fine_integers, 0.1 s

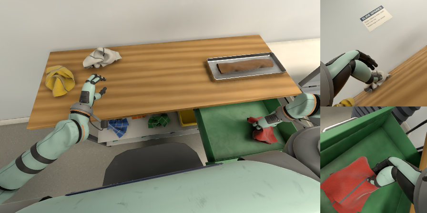R 198 -523 786, -1 -38 -93, 3 93 -38, 1, tips 13 33 103, 18 46 105, 4 46 105. L 438 148 943, 73 -34 -60, -61 7 -79, 23, tips 12 -21 104, 18 -57 106, 4 -57 106. Base. Head -10 58. Camera 119 -13 1352, 42 -9 -90, -17 -98 2
19837,-52281,78612,-432,-30783,6059,79,1314,3255,10350,1825,4612,10450,355,4576,10522,43787,14762,94311,-15394,19638,-11219,2339,1238,-2133,10437,1810,-5716,10568,379,-5749,10556,0,0,0,-1751,10106

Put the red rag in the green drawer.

19868,-50914,77348,-430,-30791,6039,0,1438,4595,9832,1736,3792,10148,394,4122,10324,43784,14740,94312,-15401,19633,-11241,2310,1251,-2117,10438,1808,-5722,10566,382,-5755,10553,-3,0,0,-1755,10106
